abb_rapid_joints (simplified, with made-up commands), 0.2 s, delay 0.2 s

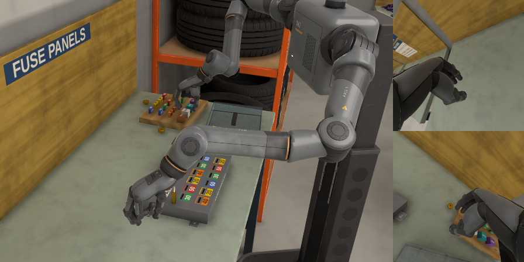R joints 59 84 -104 133 15 -66 121, 454 -264 134, -1 1 -100, 89 -46 -1, 43, tips 17 17 124, 26 76 125, 6 77 124, -13 41 66. L joints 27 52 -24 80 40 -58 29, 667 436 168, -1 1 -100, -98 -17 1, 30, tips 17 -24 124, 26 -70 125, 6 -70 124, -13 -40 67. Torso joints 803. Base. Camera 739 1327 872, -18 -87 -46, -98 18 5
T_ROB_R: MoveAbsJ [58.8,84.0,-104.1,133.5,15.2,-66.4,121.4], v10, fine, tool0;
T_ROB_R: g_MoveTo 43.0;
T_ROB_R: Set_thumb [16.9,17.1,123.6];
T_ROB_R: Set_index [26.2,76.5,124.9];
T_ROB_R: Set_middle [5.6,76.7,124.4];
T_ROB_R: Set_ring [-13.2,40.7,66.3];
T_ROB_L: MoveAbsJ [26.6,52.2,-23.5,80.3,40.1,-57.9,28.5], v10, fine, tool0;
T_ROB_L: g_MoveTo 30.2;
T_ROB_L: Set_thumb [16.9,-23.5,123.6];
T_ROB_L: Set_index [25.7,-70.4,124.7];
T_ROB_L: Set_middle [5.6,-70.1,124.2];
T_ROB_L: Set_ring [-13.1,-40.3,66.6];
Set_torso [803.1];
Set_base [0.0,0.0,0.0];

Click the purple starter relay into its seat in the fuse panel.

T_ROB_R: MoveAbsJ [53.6,99.2,-106.7,132.8,6.5,-52.0,120.5], v400, fine, tool0;
T_ROB_R: g_MoveTo 43.1;
T_ROB_R: Set_thumb [17.2,16.6,123.6];
T_ROB_R: Set_index [25.9,75.9,124.9];
T_ROB_R: Set_middle [5.6,76.7,124.3];
T_ROB_R: Set_ring [-13.3,40.7,66.4];
T_ROB_L: MoveAbsJ [26.7,52.2,-23.5,80.4,40.1,-58.0,28.5], v10, fine, tool0;
T_ROB_L: g_MoveTo 30.7;
T_ROB_L: Set_thumb [17.0,-23.2,123.6];
T_ROB_L: Set_index [25.4,-70.6,124.8];
T_ROB_L: Set_middle [5.6,-70.3,124.3];
T_ROB_L: Set_ring [-13.1,-40.3,66.7];
Set_torso [802.0];
